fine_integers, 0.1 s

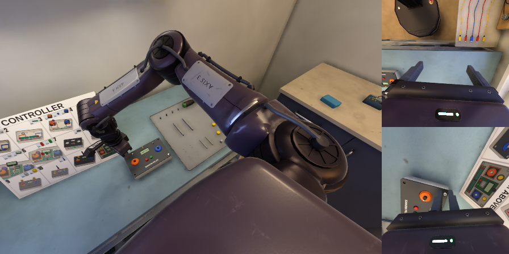R 536 -77 50, 0 0 -100, 98 19 0, 15. L 338 280 232, 0 0 -100, 24 97 0, 110. Base. Head -46 52. Camera 109 -52 651, 43 -45 -78, -72 -70 0
53574,-7726,5011,-20034,-24181,34,1460,33752,27985,23164,-3825,-31146,0,11000,0,0,0,-7999,9000

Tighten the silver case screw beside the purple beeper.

53535,-7797,5023,-16361,-26813,-77,0,33752,27971,23181,-3825,-31149,-23,11000,0,-10,3,-7995,9001
